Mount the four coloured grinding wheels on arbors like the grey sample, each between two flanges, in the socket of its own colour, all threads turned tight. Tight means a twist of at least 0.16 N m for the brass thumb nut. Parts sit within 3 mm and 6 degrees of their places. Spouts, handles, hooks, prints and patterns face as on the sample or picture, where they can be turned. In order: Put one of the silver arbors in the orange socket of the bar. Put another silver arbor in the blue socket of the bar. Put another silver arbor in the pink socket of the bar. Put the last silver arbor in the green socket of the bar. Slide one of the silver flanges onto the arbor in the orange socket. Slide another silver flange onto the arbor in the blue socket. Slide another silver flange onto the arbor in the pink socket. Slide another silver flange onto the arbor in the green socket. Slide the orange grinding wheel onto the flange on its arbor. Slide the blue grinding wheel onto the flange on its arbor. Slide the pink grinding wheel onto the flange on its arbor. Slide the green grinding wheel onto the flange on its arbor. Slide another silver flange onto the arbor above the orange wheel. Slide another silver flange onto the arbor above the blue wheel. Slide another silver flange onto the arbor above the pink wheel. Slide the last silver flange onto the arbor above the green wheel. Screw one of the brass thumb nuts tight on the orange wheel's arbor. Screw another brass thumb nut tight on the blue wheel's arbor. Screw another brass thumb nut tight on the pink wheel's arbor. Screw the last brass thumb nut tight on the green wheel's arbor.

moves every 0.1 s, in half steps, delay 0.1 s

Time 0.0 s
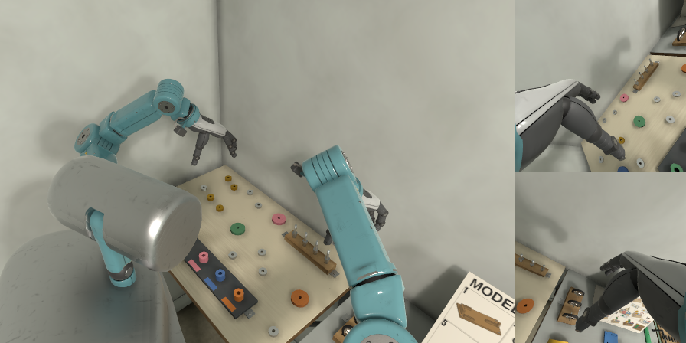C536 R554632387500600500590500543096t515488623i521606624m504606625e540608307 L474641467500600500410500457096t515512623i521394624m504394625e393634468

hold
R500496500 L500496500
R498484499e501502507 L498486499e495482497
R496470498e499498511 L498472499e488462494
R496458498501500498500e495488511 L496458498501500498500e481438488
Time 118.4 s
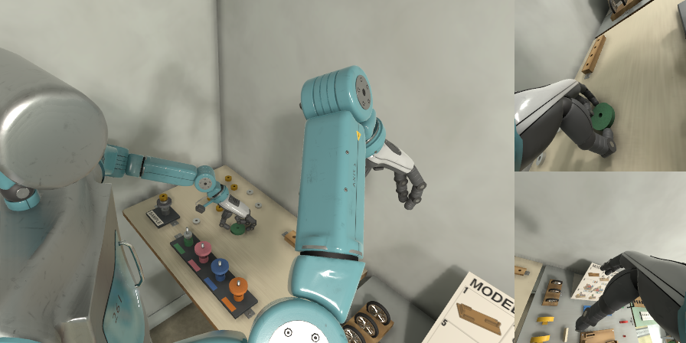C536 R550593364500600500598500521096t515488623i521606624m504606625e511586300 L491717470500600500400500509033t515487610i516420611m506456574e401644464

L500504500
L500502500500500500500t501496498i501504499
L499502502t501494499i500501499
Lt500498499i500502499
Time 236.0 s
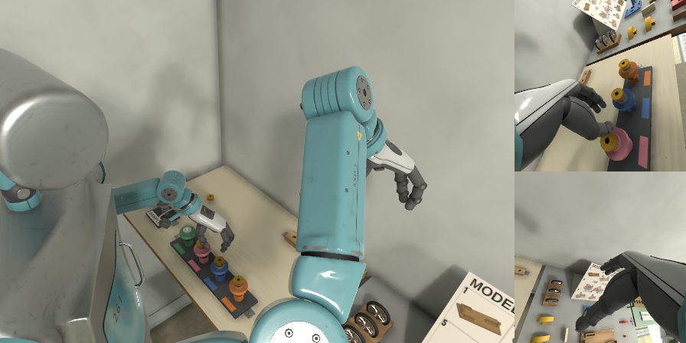C536 R550593364500600500598500521096t515488623i521606624m504606625e511586300 L474694431500600500400500508031t519472623i524425626m507426625e379661432

L478502513t499511502
L485502520t496510501
L494500524t495507501
L500500522t495501500
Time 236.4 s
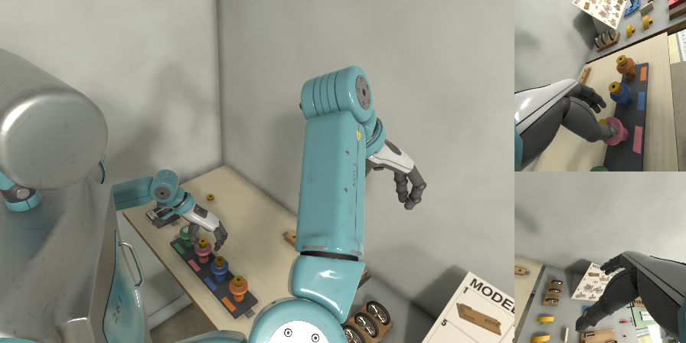C536 R550593364500600500598500521096t515488623i521606624m504606625e511586300 L470695434500600500400500507043t520484625i524425626m507426625e376659433

L502500514t496498500
Lt498496500
Lt498496499
Lt499495499
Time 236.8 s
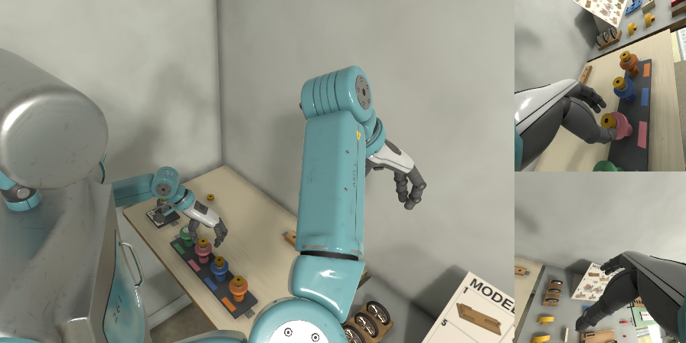C536 R550593364500600500598500521096t515488623i521606624m504606625e511586300 L470695437500600500400500507044t516484625i524425626m507426625e376658434

hold
L505500503t499495499
L512500508t499495500
L520500510t499494500
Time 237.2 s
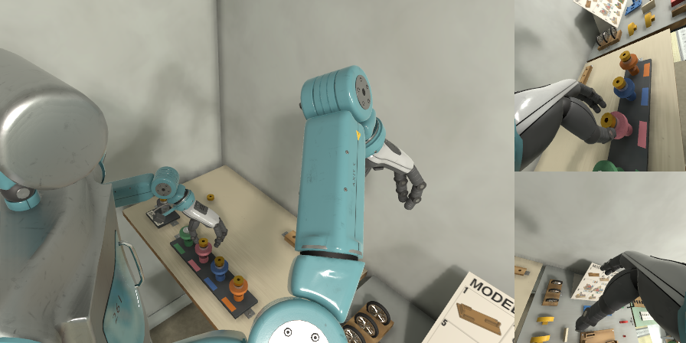C536 R550593364500600500598500521096t515488623i521606624m504606625e511586300 L470695437500600500400500507043t515484624i524425626m507426625e377658434

L524500506
L526500498t500493499
L528500490t502492499
L523500481t503492499
